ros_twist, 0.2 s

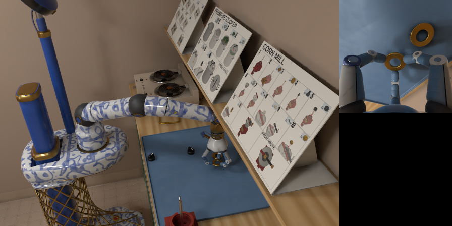R 618 -276 32, 0 0 -100, 100 0 0, 40, tips 0 -30 133, 24 13 132, -24 13 132. Base. Camera 260 -1430 1034, 12 85 -52, 98 -18 -8

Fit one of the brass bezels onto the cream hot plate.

twist: {linear: {x: -0.010, y: -0.001, z: 0.001}, angular: {x: 0.00, y: 0.00, z: 0.00}}
gripper: {position: 0.025}
thumb: {thumb_x: 0.000, thumb_y: 0.000, thumb_z: 0.000}
index: {index_x: -0.006, index_y: -0.005, index_z: -0.002}
middle: {middle_x: 0.000, middle_y: 0.000, middle_z: 0.000}
cmd_vel: {linear: {x: 0.000, y: 0.000}, angular: {z: 0.00}}
